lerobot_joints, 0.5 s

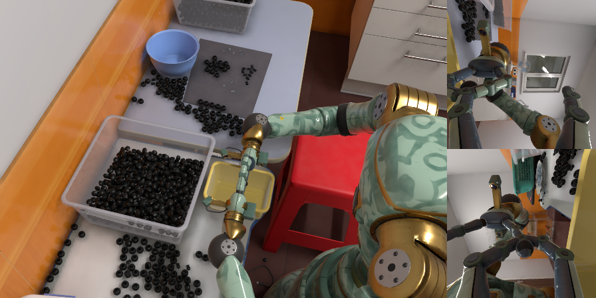R joints 18 39 -21 114 -58 59 -74, 338 -40 842, 0 100 0, 1 0 -100, 0, tips 0 -5 88, 0 7 91. L joints 46 43 -59 119 140 -27 98, 337 -48 891, 0 -99 10, 1 10 99, 83, tips 0 50 97, 0 -52 95. Torso joints 250. Camera 290 451 1604, 11 -60 -79, -97 -22 3
{"right_j1.pos": 17.6, "right_j2.pos": 38.8, "right_j3.pos": -21.4, "right_j4.pos": 114.4, "right_j5.pos": -58.1, "right_j6.pos": 58.8, "right_j7.pos": -74.0, "right_grip.pos": 1, "right_thumb_x.pos": 0.0, "right_thumb_y.pos": -4.8, "right_thumb_z.pos": 87.6, "right_index_x.pos": 0.0, "right_index_y.pos": 6.5, "right_index_z.pos": 91.2, "left_j1.pos": 46.3, "left_j2.pos": 42.7, "left_j3.pos": -58.8, "left_j4.pos": 118.7, "left_j5.pos": 139.8, "left_j6.pos": -27.3, "left_j7.pos": 98.2, "left_grip.pos": 100, "left_thumb_x.pos": 0.0, "left_thumb_y.pos": 49.5, "left_thumb_z.pos": 96.5, "left_index_x.pos": 0.0, "left_index_y.pos": -51.9, "left_index_z.pos": 95.4, "t1.pos": 249.7}

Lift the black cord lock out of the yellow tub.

{"right_j1.pos": 17.4, "right_j2.pos": 38.8, "right_j3.pos": -21.3, "right_j4.pos": 114.5, "right_j5.pos": -58.0, "right_j6.pos": 58.8, "right_j7.pos": -74.1, "right_grip.pos": 36, "right_thumb_x.pos": 0.0, "right_thumb_y.pos": -19.9, "right_thumb_z.pos": 84.8, "right_index_x.pos": 0.0, "right_index_y.pos": 19.1, "right_index_z.pos": 83.4, "left_j1.pos": 46.3, "left_j2.pos": 42.7, "left_j3.pos": -58.7, "left_j4.pos": 118.6, "left_j5.pos": 139.7, "left_j6.pos": -27.4, "left_j7.pos": 98.1, "left_grip.pos": 100, "left_thumb_x.pos": 0.0, "left_thumb_y.pos": 49.6, "left_thumb_z.pos": 96.6, "left_index_x.pos": 0.0, "left_index_y.pos": -47.9, "left_index_z.pos": 96.9, "t1.pos": 249.7}
